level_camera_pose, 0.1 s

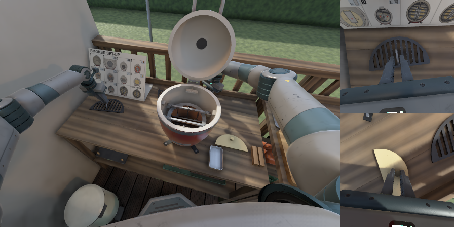R 242 691 644, -16 98 -13, -62 0 78, 17. L -428 654 611, 3 98 21, 99 0 -13, 17. Base. Head -9 52. Camera 720, 0 79 61, 100 0 0
R560673411484598487438500578017 L393664403503598521599500487017 B500500500 E500500

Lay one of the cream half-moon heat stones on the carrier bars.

R561670411484598487438500578000 E501500
